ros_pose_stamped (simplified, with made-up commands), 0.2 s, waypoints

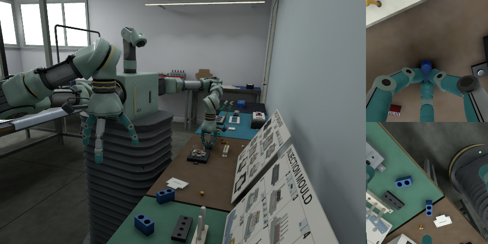R 314 -477 241, 0 0 -100, -49 87 0, 142, tips 0 -82 147, 71 41 147, -71 41 147. L 368 225 19, 0 0 -100, 32 -95 0, 5, tips 0 10 147, 10 -7 147, -9 -5 146. Base. Camera 763 -942 485, -41 87 -26, 90 44 4
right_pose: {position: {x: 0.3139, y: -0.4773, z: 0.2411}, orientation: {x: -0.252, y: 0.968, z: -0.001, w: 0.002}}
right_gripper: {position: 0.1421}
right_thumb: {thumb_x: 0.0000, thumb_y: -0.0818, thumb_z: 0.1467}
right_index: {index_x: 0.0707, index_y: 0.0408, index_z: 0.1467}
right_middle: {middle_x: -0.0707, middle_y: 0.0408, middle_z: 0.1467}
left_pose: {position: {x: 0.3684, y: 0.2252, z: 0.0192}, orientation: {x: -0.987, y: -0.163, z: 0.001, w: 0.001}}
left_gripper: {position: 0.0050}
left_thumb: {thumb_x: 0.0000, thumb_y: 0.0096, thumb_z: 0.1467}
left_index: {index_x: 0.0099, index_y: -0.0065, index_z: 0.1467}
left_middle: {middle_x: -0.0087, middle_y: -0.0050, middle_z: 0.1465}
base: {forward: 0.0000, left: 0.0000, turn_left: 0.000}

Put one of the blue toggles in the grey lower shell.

right_pose: {position: {x: 0.3138, y: -0.4773, z: 0.2411}, orientation: {x: -0.252, y: 0.968, z: -0.001, w: 0.002}}
left_pose: {position: {x: 0.3707, y: 0.2194, z: 0.0452}, orientation: {x: -0.995, y: -0.102, z: 0.001, w: 0.002}}
left_gripper: {position: 0.0000}
left_thumb: {thumb_x: 0.0000, thumb_y: 0.0049, thumb_z: 0.1454}
left_index: {index_x: 0.0046, index_y: -0.0033, index_z: 0.1438}
left_middle: {middle_x: -0.0042, middle_y: -0.0023, middle_z: 0.1439}
base: {forward: 0.0001, left: -0.0001, turn_left: 0.000}
